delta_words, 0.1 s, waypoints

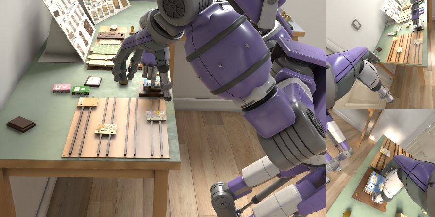R -10 641 1331, 0 100 -2, 0 -2 -100, 39, tips 14 9 124, 15 83 125, 6 44 71, -10 41 62. L -17 353 720, 0 100 1, 68 0 -73, 96, tips 15 12 123, 21 -106 124, 4 -106 125, -13 -107 122. Base. Camera 676, 2 49 87, 100 -4 0

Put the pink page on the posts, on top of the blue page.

R up 1 ccw 1 open 2t500499500i500502500m500500502r500499502 L right 0 tipaway 0 B500500500
